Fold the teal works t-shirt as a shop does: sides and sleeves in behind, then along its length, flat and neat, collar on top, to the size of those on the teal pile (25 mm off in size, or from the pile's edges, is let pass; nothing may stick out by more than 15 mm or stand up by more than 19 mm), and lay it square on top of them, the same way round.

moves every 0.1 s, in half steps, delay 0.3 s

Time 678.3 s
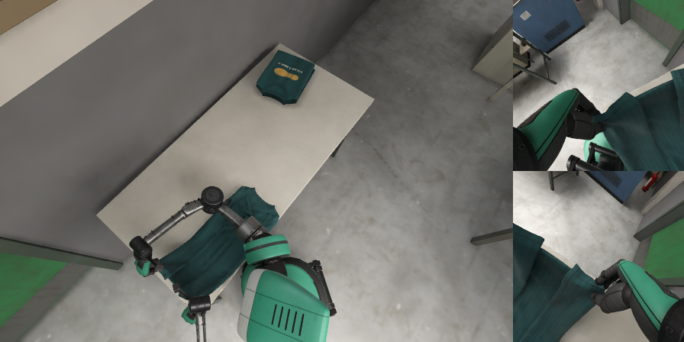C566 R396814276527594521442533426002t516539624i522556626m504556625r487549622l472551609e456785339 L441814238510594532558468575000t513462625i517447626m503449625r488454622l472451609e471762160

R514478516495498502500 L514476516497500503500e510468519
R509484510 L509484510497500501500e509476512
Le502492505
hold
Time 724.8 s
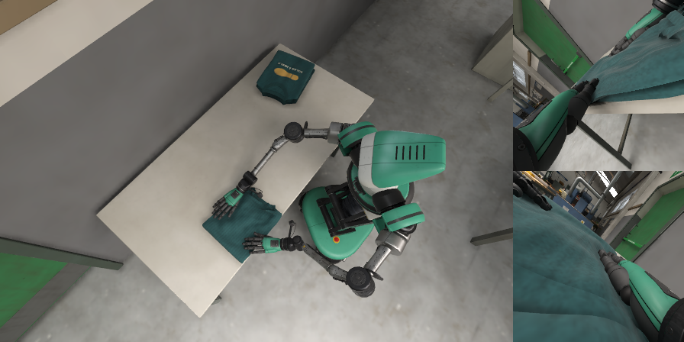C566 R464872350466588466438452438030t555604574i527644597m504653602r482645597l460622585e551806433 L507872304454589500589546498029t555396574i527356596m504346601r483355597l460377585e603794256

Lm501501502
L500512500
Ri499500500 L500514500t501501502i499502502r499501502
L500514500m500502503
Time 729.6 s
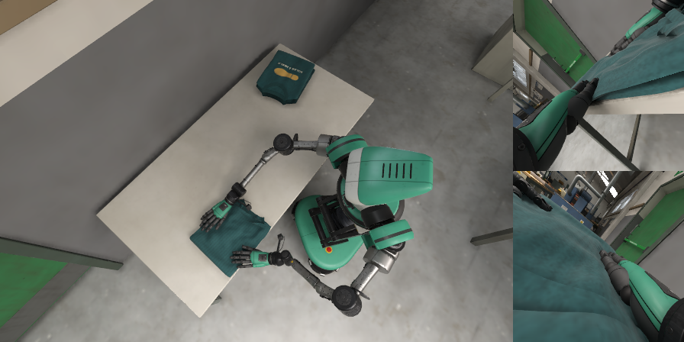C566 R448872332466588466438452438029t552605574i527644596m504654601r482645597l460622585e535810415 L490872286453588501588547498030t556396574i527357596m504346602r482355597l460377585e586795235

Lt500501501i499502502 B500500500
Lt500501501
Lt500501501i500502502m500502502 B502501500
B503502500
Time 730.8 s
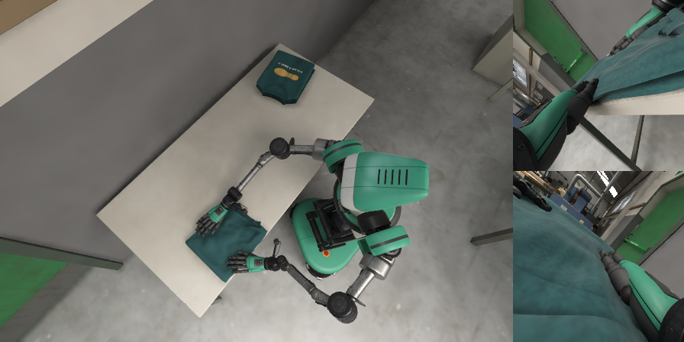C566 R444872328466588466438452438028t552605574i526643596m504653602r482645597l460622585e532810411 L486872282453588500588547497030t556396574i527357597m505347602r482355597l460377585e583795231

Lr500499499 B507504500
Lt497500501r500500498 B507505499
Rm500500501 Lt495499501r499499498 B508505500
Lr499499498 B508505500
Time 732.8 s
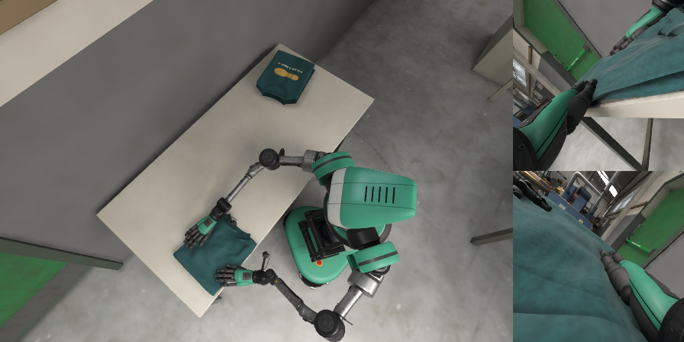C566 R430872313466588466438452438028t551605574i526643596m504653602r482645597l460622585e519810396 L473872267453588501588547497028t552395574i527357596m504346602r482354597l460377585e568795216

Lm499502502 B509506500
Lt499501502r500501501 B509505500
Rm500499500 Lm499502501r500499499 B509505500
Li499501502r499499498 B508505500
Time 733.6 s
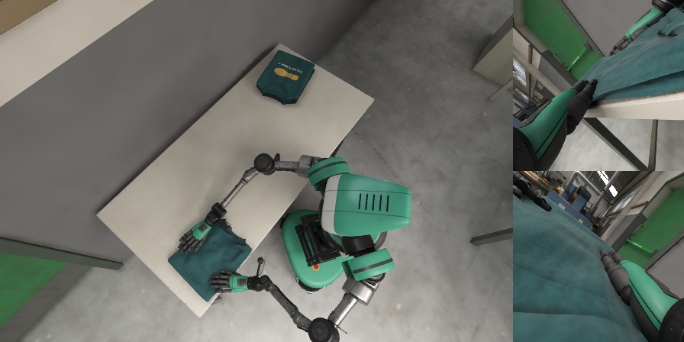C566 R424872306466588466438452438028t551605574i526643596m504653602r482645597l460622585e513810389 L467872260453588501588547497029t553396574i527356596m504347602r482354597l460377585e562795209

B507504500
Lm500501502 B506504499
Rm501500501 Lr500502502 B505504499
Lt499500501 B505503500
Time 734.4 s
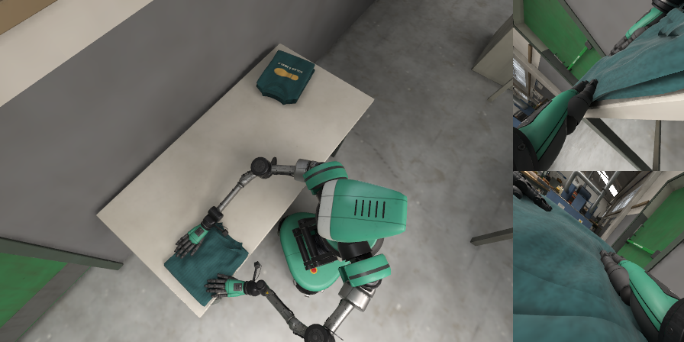C566 R420872301466588466438452438029t551605574i526644597m505653602r482645597l460622585e509810385 L463872255453588501588547497029t553396575i527357597m504347602r482356597l460377585e558795205

Rt500500501m499500500 B503502500
Rm499501499 Lt498500501r500500501
Lt499500501 B501501500
Rm500501499
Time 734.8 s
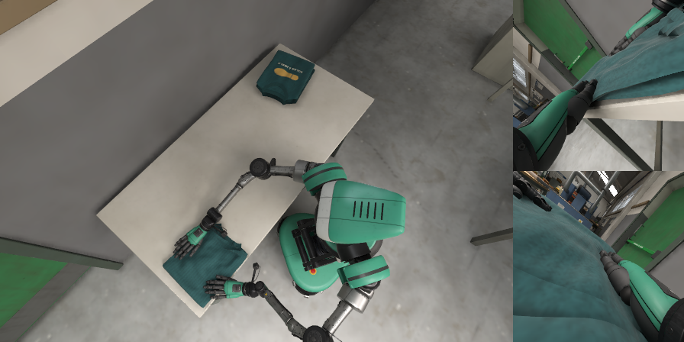C566 R419872300466588466438452438029t552605574i527643597m505654602r482645597l460622585e508810384 L461872254453588501588547497029t552395574i527357597m504347602r483356598l460377585e557795204

Ri500500501
Lt498500501 B501500500
Li500501502r499501501 B502501500
Rm500499500 B503502500
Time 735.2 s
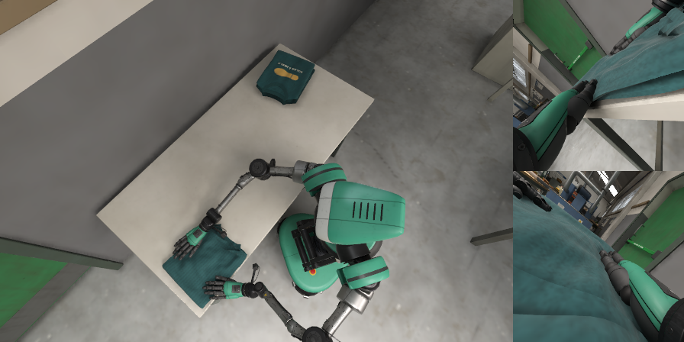C566 R419872300466588466438452438029t552605575i527643596m504655600r482645597l460622585e508810383 L461872254453588501588547497029t552395574i527357597m504347602r483355598l460377585e557795203

Ri499500500 B504503500
Rm500498500 B505503500
Rt499500500m500499501 Lr500502501 B506504500
Rt500500499 Lm499502501 B507504500
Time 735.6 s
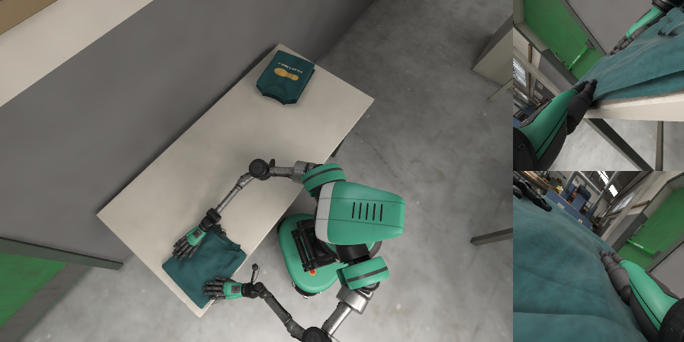C566 R418872299466588466438452438029t552605575i527643597m504655601r482645597l460622585e507810382 L460872253453588501588547497029t552395574i527356597m504346602r482355597l460377585e556795202

Rm500499502 B508505500
Rm500500501 B508505500
Rt499500501m500500501 Li500502501 B508505500
B509505500
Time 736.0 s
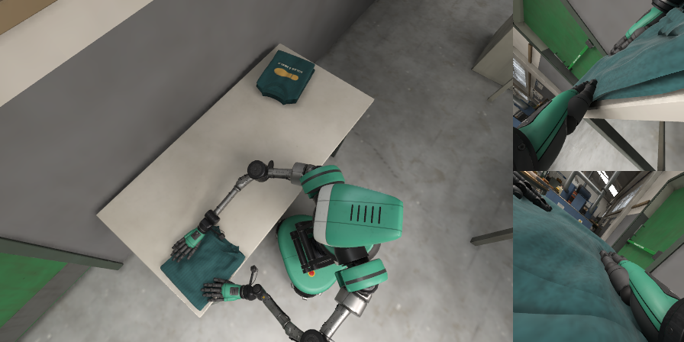C566 R416872297466588466438452438029t551605574i526644597m504654601r482645597l460622585e504810380 L458872251453588501588547497029t552395574i527356597m504347602r482356597l460377585e554795200

Rm500499501 Lr499500501 B509506500
Rt500500501i500499501 Li499501501m499501502 B509506500
Rt500499501 B509506500
B509506500
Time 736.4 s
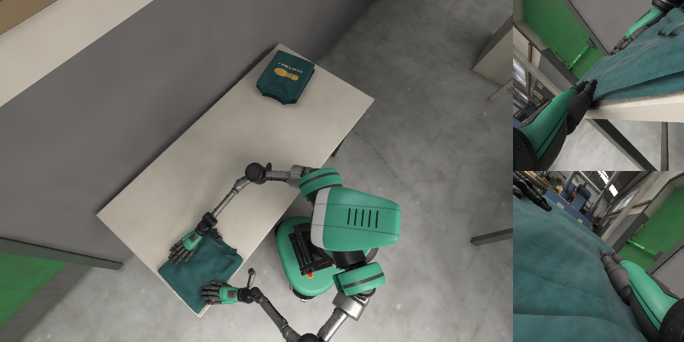C566 R413872294466588466438452438029t551605574i526644597m504654602r482645597l460622585e502810377 L455872248453588501588547497028t552395574i527357597m504347602r482356597l460377585e551795197

Rm500499501 Lt498500502 B509505499
B508505499
Rt498501500 Lt499500501r500502502 B507504500
Ri501500500 Lt500501501m500501502 B506504500
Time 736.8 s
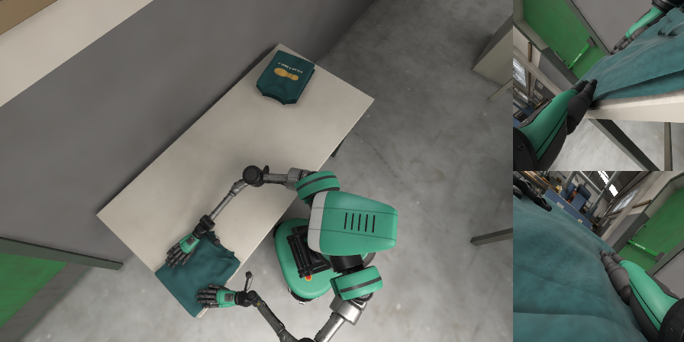C566 R410872290466588466438452438029t551605574i526643597m504654602r482645597l460622585e499810373 L452872244453588501588547497029t552395574i527356596m504347602r482355597l460377585e548795193

Li500502502 B506503500
Rt500499500 Lr500501501 B505503500
Rt501499500 Lt499500501m500501501 B504503500
Lt498500501i499501502m499500500r500501501
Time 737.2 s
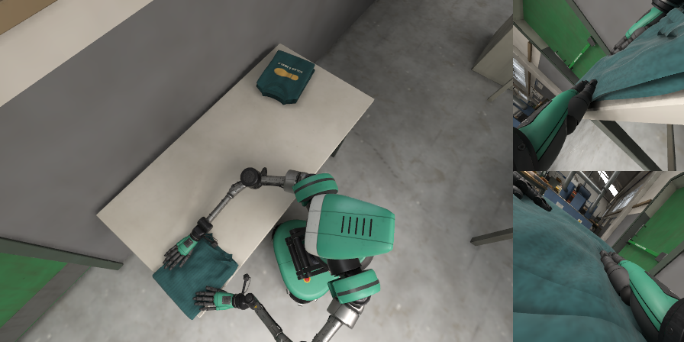C566 R408872288466588466438452438028t551605574i527643597m504653602r482645597l460622585e497810371 L450872242453588501588547497029t552395574i527356596m504346602r482355598l460377585e546795191

Rt499501501
Lt499500501m500502501
Ri499500500 Lt499500501
Rt500499500m499500500
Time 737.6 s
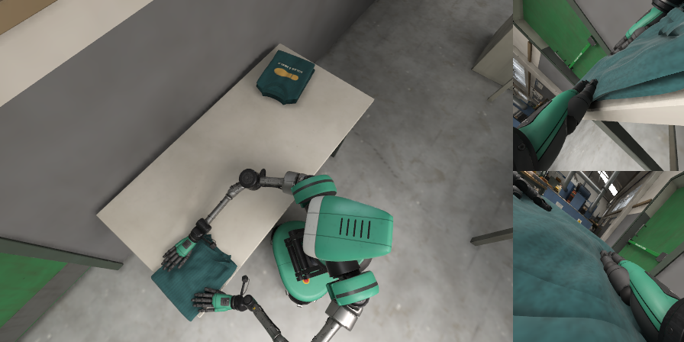C566 R407872287466588466438452438028t551605574i527643597m505653602r482645597l460622585e496810370 L449872241453588501588547497029t552395574i527356596m504346601r482355597l460377585e545795190

Rt499499500
Rt501499501
Rt503498501m500499500 Lm500502502
hold
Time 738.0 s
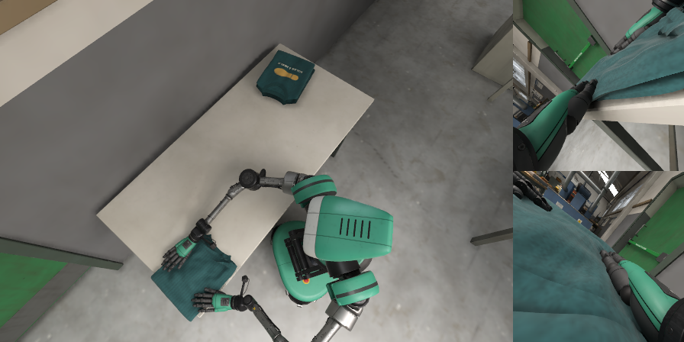C566 R407872287466588466438452438028t550606574i527643597m504653602r482645597l460622585e496810370 L449872241453588501588547497029t552395574i527356597m504347601r482355597l460377585e545795190

Rt501499500 Li500502503
Rt499500500m501500501 Lm500501502r500501502
Rt501500500
R498502499500500500500 L498502499500500500500i500501500
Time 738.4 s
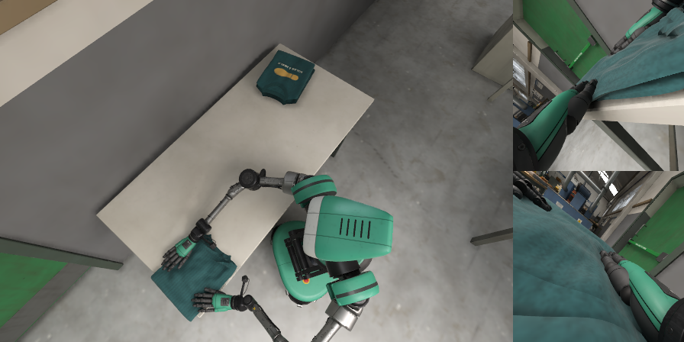C566 R407872287466588466438452438029t551605574i527643597m504653601r482645597l460622585e496810370 L449872241453588501588547497029t552395574i527356597m504347601r482355597l460377585e545795190

hold
Rt499500500 Li500500499m500501502r500501500
Rt499500500 Lr500500499
Li500499498r500500499
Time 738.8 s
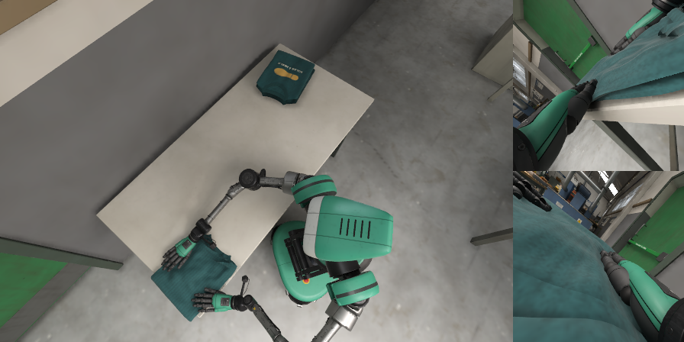C566 R407871287466588466437452438028t551605574i526643597m505653602r482645597l460622585e496810370 L449871241452588501588548497028t552395575i527357598m504347602r482355598l460377585e545795190

Rt499500500m499499500 Li500499497m499500499
Li500499496m499499498
R501492498m499500500 L500492500i500498495
R500472500503500499500 L500472500t499500500i500497493m500499498
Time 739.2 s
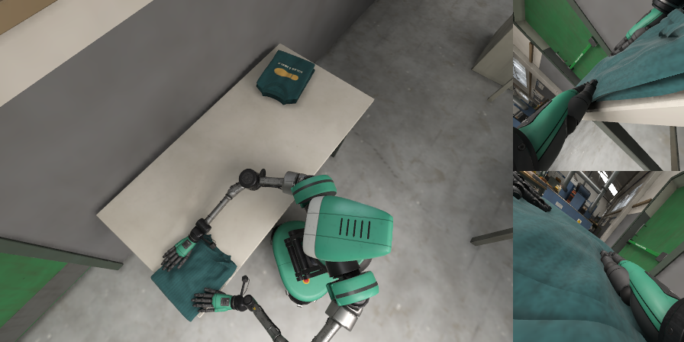C566 R406871287466588466438452438028t550605574i526643597m505653602r482645597l460622585e496810370 L449871241452588501588548497028t552395575i527358599m504347603r482355597l460377585e545795190

R501454503503500497500 L502454501501498496500i500499498m500498497
R502444505t502500501 L503446503501498496500t503500500i500501503e505456493
R504444506503500497500t503500501 L504446506502496494500i500503505m501497496e501454498
R505450508506500494500t503500500 L503450510501496492500t504501500e499456502
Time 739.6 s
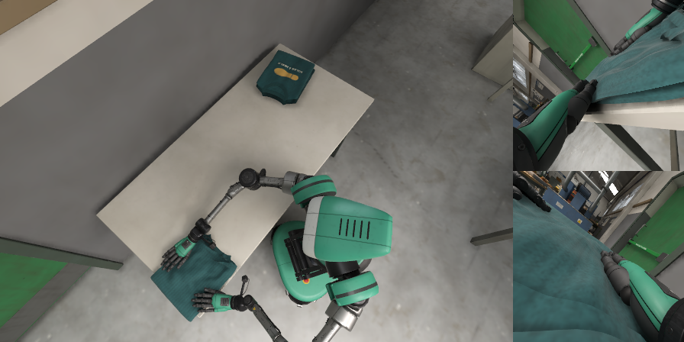C566 R406868287467588467437453438028t549605574i526643597m504653602r482645597l460622585e496810373 L448868241453588501588547497028t551395575i527355593m504349605r482356597l460377585e546791189

R504452512507500492500t504499500 L503452514502494490500i500500501e495456507
R505452517509500488500t501500500 L503452520502492488500e488450515
R505454523511500487500t501499500 L506454525502488484500e484448522
R508454526512500485500t501500500 L506454532503488480500
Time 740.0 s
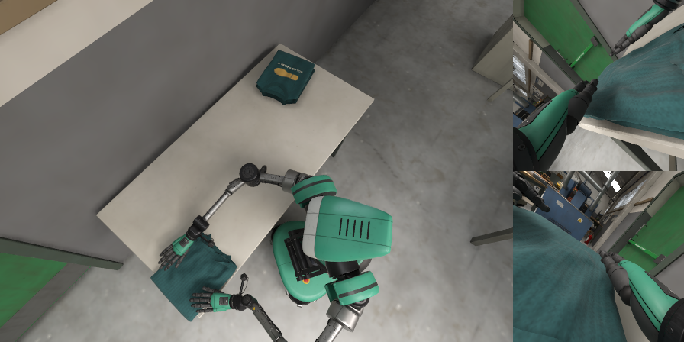C566 R407857288470590470436457436028t553605575i526643597m504653602r482645597l460622585e496804376 L449857242457590501590543500027t555396575i527358597m505349606r482356598l460377585e546782189

R508458531512502483500 L507454534504488478500
R508460531513500481500 L507458534504486478500
R507462532513500481500 L506462536504484478500r500499500
R509464533514500484500 L506466536506486479500
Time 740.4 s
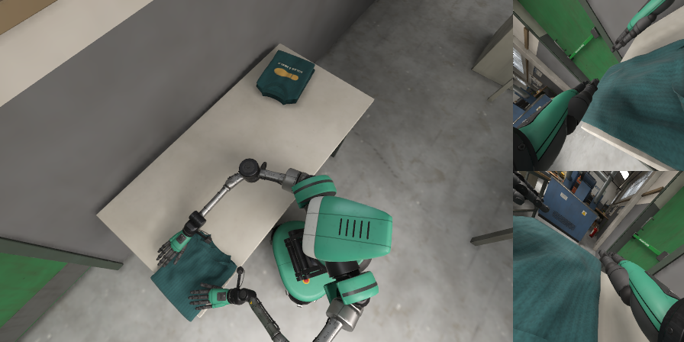C566 R409847294479595477432469434029t555604574i526643597m504653602r482645597l460622585e496798379 L451847248468595500595531509028t555396575i527356597m505349606r482356598l460377585e542772194

R511468536514502484500 L508468537507486479500e481470534
R512468536515502482500 L509466539507484479500r500500499
R514468537513500481500 L508468543507484479500r500499498
R516472540515500482500 L508472543508484477500
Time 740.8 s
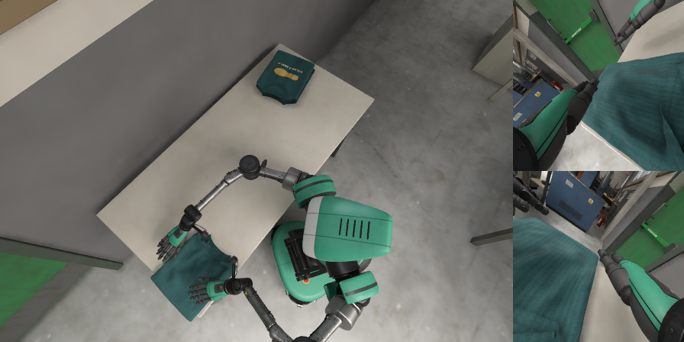C566 R411840301491599487429484432029t556604574i526643597m504653602r482645597l460622585e495793380 L453840255484599501597516520028t555396575i527356597m505349606r482354597l460377585e539765201

R515474541515502482500 L507474545510484478500r500499498
R515476541515502482500 L508476543510482478500
R514478543515502482500 L510480542512482479500
R515480541516502480500 L510480542511484481500
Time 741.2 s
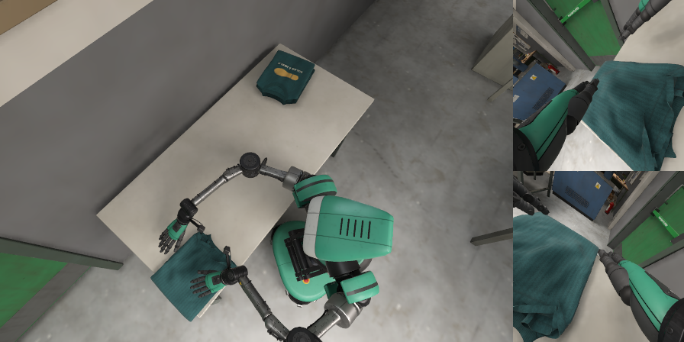C566 R414834310504600498427501432029t556604574i526643597m504653602r482645597l460622585e495788380 L455833265499600506595499532028t555396575i527356597m505349606r483356599l460377585e534762208

R515484541514502479500 L510484542511484481500e485498535
R514486539513500481500 L511486540511484481500
R514488539515502482500 L512488538513484481500
R514490539515502482500 L513490534513484481500
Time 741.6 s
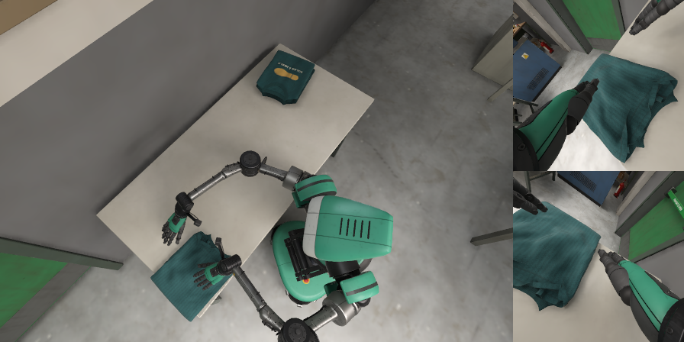C566 R418829319518598508427518434029t556604574i526643597m504653602r482645597l460622585e495785379 L458829274513598516589482542028t555396575i527356597m505349606r483358601l460377585e531762215

R512490538514502484500 L512490532513484481500
R512492536514502484500 L511490534512484483500
R512492536512502483500 L512494532514486486500
R511494534512502483500 L513496530514486486500
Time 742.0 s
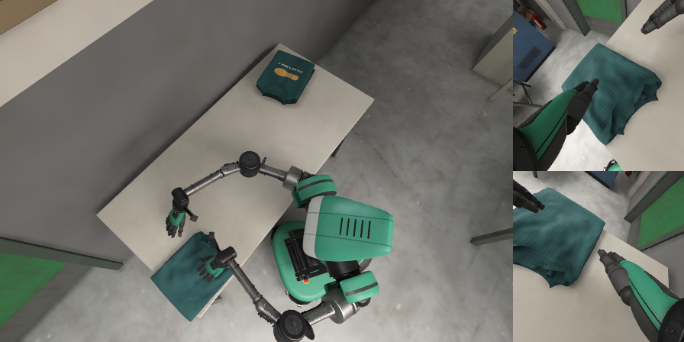C566 R422826329532593518430536438029t556604574i526643597m504653602r482645597l460622585e494782377 L461826284525593528578463551028t555396575i527356597m505349606r483358601l460377585e528763221

R510496531512502485500 L512496526514486486500
R509496529511502487500 L512496526511488487500
R508498524508500490500 L510498520508492490500
R504498512504500495500
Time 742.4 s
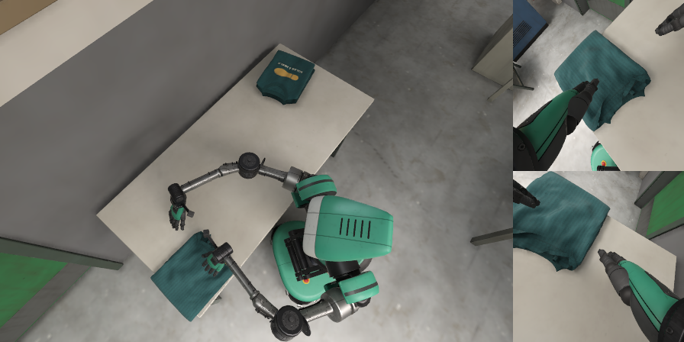C566 R424825336542587525434548442029t556604574i526643597m504653602r482645597l460622585e493781375 L463825290530587539569452554028t555396575i527356597m505349606r483358601l460377585e526765223

hold
hold
R501500498
hold
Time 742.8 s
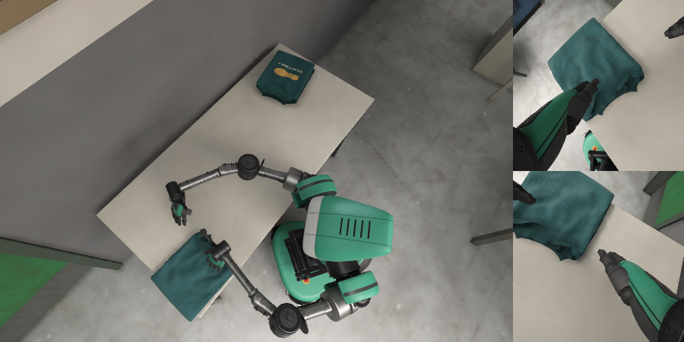C566 R426825340547584528436554445029t556604574i526643597m504653602r482645597l460622585e493780373 L465825294533583544563445555028t555396575i527356597m505349606r483358601l460377585e526766225

Lm500499498
Lt511508504i499505505m500503502
Lt523532520i497515515m499509507r500502501l501501502
Lt514562538i496524520m499523514r502515512l503503504
Lt480586545i496531521m499534513r504524516l507509510
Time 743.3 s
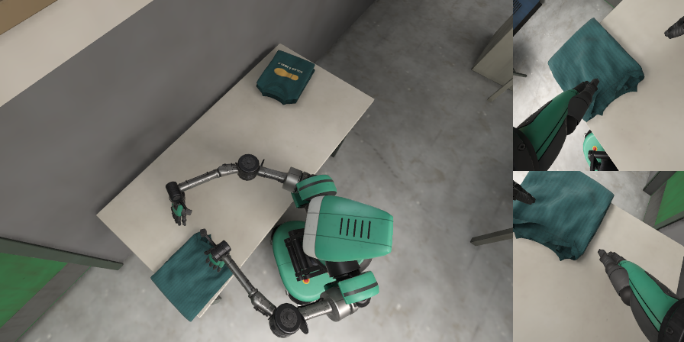C566 R426825340547584529436554445029t556604574i526643597m504653602r482645597l460622585e493780373 L465825293533583544563445555028t556396575i527356597m505350607r483358601l460377585e526766224

Lt442588531m500533509r504529516l510516514
Lt449555514i498515507r503520509l508512511
Lt465531499r501512504
Ll502504503
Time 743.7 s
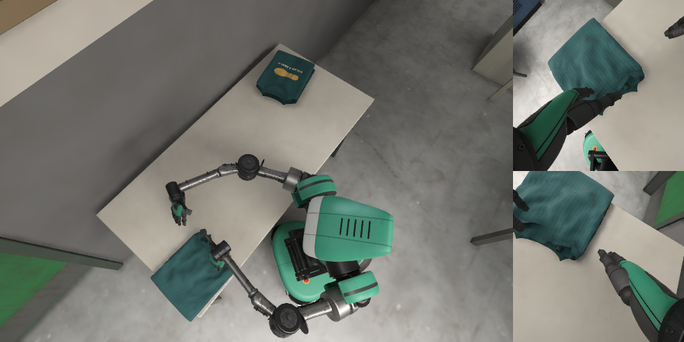C566 R426825340547584529436554445029t556604574i526643597m504653602r482645597l460622585e493780373 L465825293533583544564446555069t563467619i522384620m504381624r486377615l465382592e526766224

Lt493506498l501503502
Rt502499501i500499502
Rt517483510i499492509m500495505r501499502
Rt522455528i497483516m500485513r502491509l502498503
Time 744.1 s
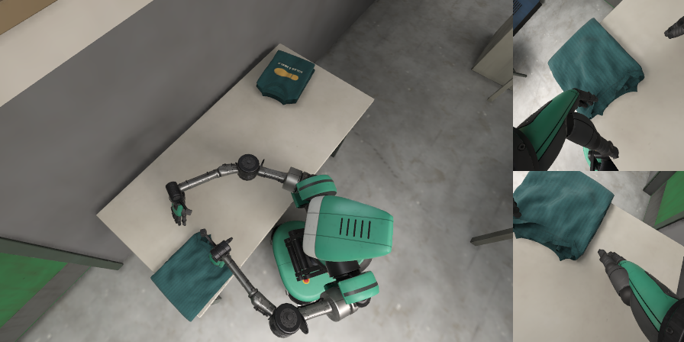C566 R426825340547584529436554445029t556604574i526643597m504653602r482645597l460622585e493780373 L465825293533583544564446555096t517511623i521395624m504393625r487393622l472395602e526766224

Rt504427543i495468523m500472518r504479517l505495507
Rt462410541i496476516m500463517r504473519l508489512
Rt441423524i498485509m500472511r503473515l509487512
Rt451454507i499490505m500482505r502482508l507487511
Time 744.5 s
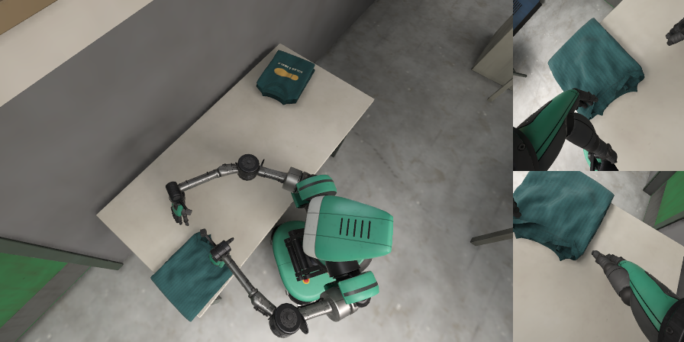C566 R426825340547584529436554445044t575579591i524632609m504643611r483640603l461622586e493780373 L465825293533583544564446555096t515512623i521395624m504393626r487393622l472396602e526766224

Rt475478497m500492501r501490504l504492506
Rt491492497
B501501500
Rt498499500r500499500 B504502501
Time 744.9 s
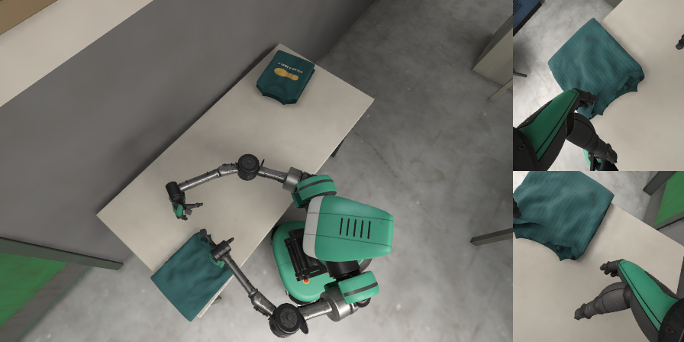C566 R426825340547584529436554445096t521493625i521609623m504609625r487609621l471607600e493780373 L465825293533583544564446555096t515512623i521395624m504393626r487393622l472396602e526766224

B508505503
B513508504
B518512505
B522514506
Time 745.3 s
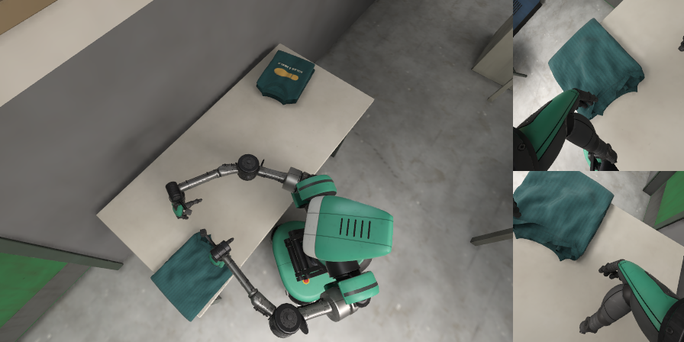C566 R425825339547584529436554445096t515488623i521606624m504607625r487607622l472605602e492780372 L465824292533583544564446555096t515512623i521395624m504394626r487393622l472396602e525766223

B526517508
B529519509
B531521509
B533522510
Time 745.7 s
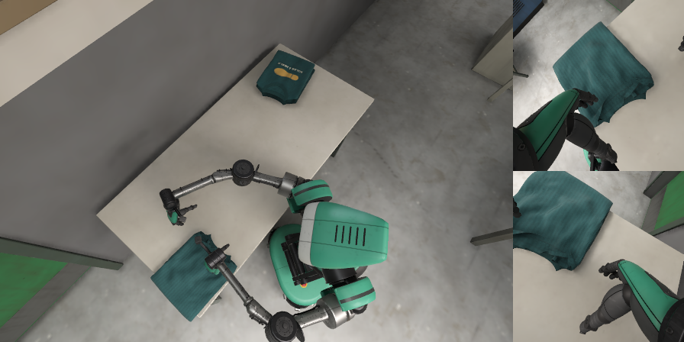C566 R418825329546584529437554444096t515488623i521606624m504607625r487607622l472605602e483780362 L458825283532583545563446556096t515512623i521395624m504394626r487393622l472396602e519766214

B535523510
B537523511
B537523511
B536523511
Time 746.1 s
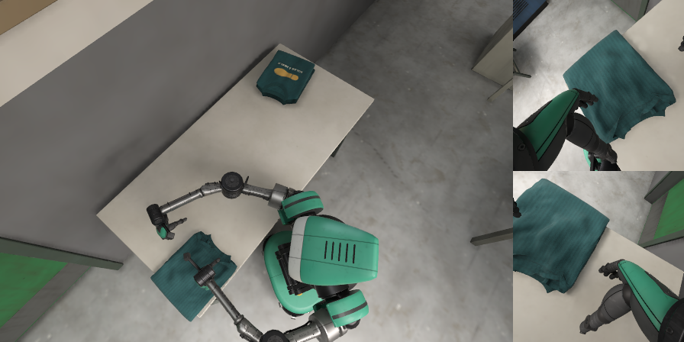C566 R407825311545584531439554442096t515488623i521606624m504607625r487607622l472605602e471780346 L448824267531583546561446558096t515512623i521395624m504394626r487393622l472396602e511766199

B535523510
B534522510
B532521510
B529519509
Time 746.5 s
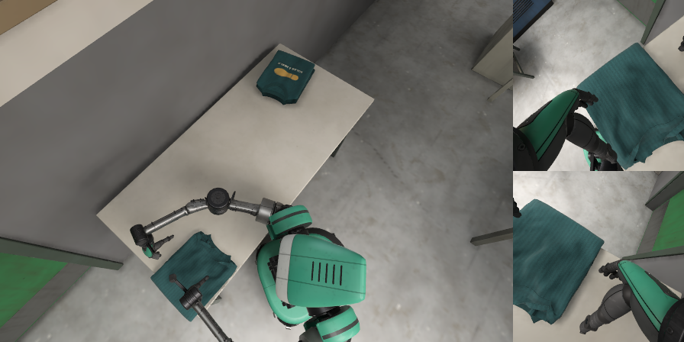C566 R394825291544584532441554440096t515488623i521606624m504607625r487607622l472605602e458780328 L437825248530583547559445560096t515512623i521395624m504394626r487393622l472396602e502767182

B525517507
B522514506
B518511505
B514509504
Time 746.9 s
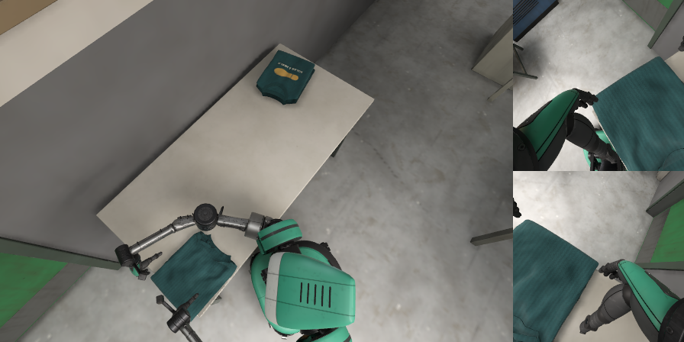C566 R384825272543584534443554439096t515488623i521606624m504607625r487607622l472605602e447780313 L428825230528583548557445561096t515512623i521395624m504394626r487393621l472396602e496767169

B509506503
hold
hold
hold
